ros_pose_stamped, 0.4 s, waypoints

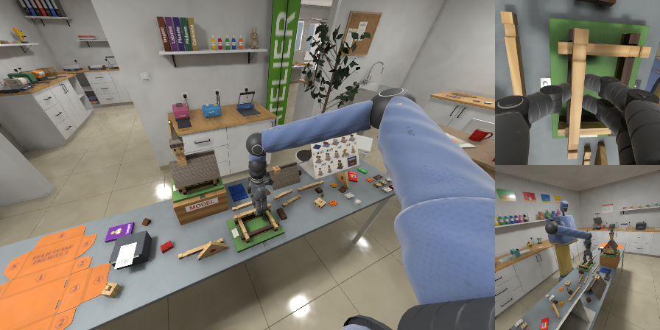R 646 -191 92, -9 -1 -100, -98 -17 9, 10, tips 0 -17 176, 15 15 177, -15 15 177. Base. Camera 142 -25 773, 77 -18 -61, -22 -97 0
pose: {position: {x: 0.6456, y: -0.1913, z: 0.0917}, orientation: {x: 0.763, y: -0.645, z: -0.032, w: 0.034}}
gripper: {position: 0.0096}
thumb: {thumb_x: 0.0000, thumb_y: -0.0173, thumb_z: 0.1756}
index: {index_x: 0.0152, index_y: 0.0148, index_z: 0.1774}
middle: {middle_x: -0.0152, middle_y: 0.0147, middle_z: 0.1774}
base: {forward: 0.0000, left: 0.0000, turn_left: 0.000}

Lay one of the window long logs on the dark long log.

pose: {position: {x: 0.6487, y: -0.1937, z: 0.0837}, orientation: {x: 0.765, y: -0.642, z: -0.028, w: 0.032}}
gripper: {position: 0.0000}
thumb: {thumb_x: 0.0000, thumb_y: 0.0086, thumb_z: 0.1622}
index: {index_x: 0.0152, index_y: -0.0060, index_z: 0.1685}
middle: {middle_x: -0.0152, middle_y: -0.0061, middle_z: 0.1677}
base: {forward: 0.0000, left: 0.0000, turn_left: 0.001}
